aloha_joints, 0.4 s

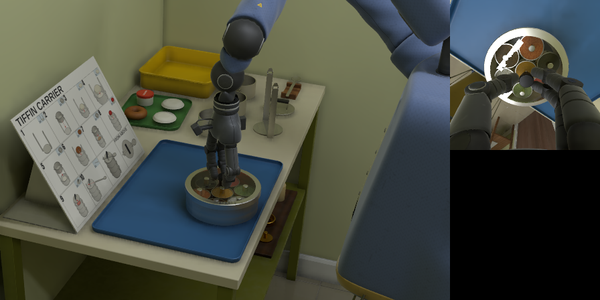R joints 125 16 -113 129 -61 19 -120, 520 29 94, -2 -2 -100, 78 -63 0, 23, tips 0 -23 176, 15 21 177, -15 24 178. Torso joints 556. Camera -228 1413 1011, 42 -77 -47, -86 -50 6
[2.176, 0.273, -1.965, 2.254, -1.057, 0.338, -2.090, 0.15, 0.000, -0.023, 0.176, 0.015, 0.021, 0.177, -0.015, 0.024, 0.178, 0.556]

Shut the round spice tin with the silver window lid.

[2.253, 0.316, -1.912, 2.291, -1.060, 0.336, -2.066, 0.53, 0.000, -0.054, 0.177, 0.015, 0.053, 0.178, -0.015, 0.054, 0.178, 0.555]
